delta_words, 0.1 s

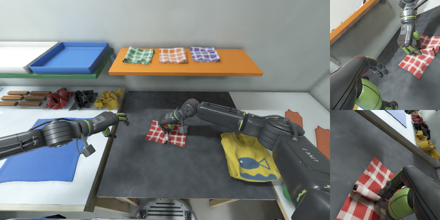R 3 594 368, -1 100 0, -98 -1 20, 0, tips 15 30 124, 24 45 124, 5 46 125, -10 43 56, -22 42 51. L -198 480 306, 19 95 24, -60 30 -74, 60, tips 15 -9 125, 23 -84 125, 6 -84 125, -10 -40 66, -22 -39 59. Base. Camera 610, 0 75 66, 100 0 0

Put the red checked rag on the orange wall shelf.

R right 1 up 9 tipaway 0t502520494i496493497m500491495r500500500l500500500 L right 0 close 1t500500500i501499500m500500500r500500500l500500501 B500500500
